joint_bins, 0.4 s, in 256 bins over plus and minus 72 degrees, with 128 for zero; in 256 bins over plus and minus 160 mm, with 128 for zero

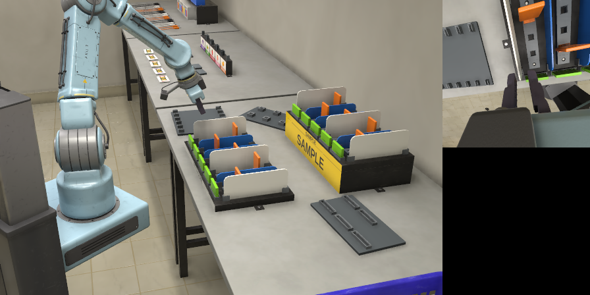R joints -52 33 -56 116 23 34 3, 543 43 140, 30 -19 -94, -54 -84 -1, 18. Torso joints 467. Base. Camera -619 -1114 765, 67 61 -42, 67 -74 -1

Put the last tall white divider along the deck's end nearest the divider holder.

97 119 103 133 112 140 140 253 128 128 128 128
